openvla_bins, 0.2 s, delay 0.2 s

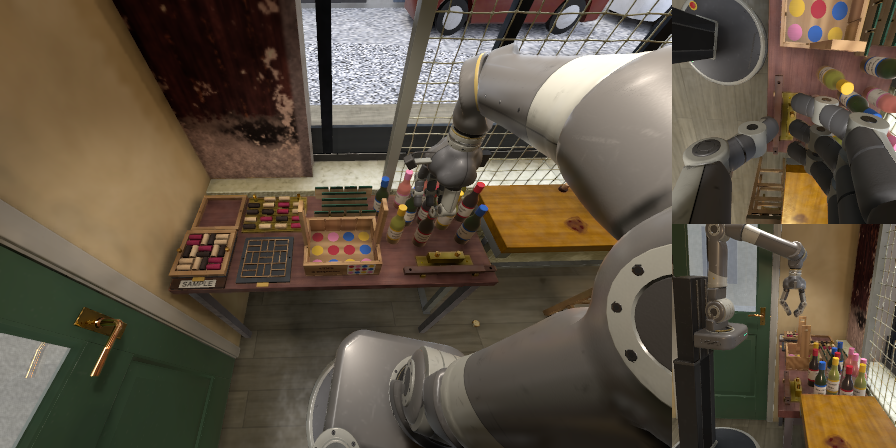R 235 -47 596, 0 60 80, -4 -80 60, 11, tips 0 -18 176, 30 16 178, 0 16 178, -30 16 178. Base. Camera 1664, 0 -60 -80

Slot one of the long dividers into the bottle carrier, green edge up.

113 109 145 128 128 128 18 128 128 128 128 128 128 128 128 128 128 128 128 128 128 128
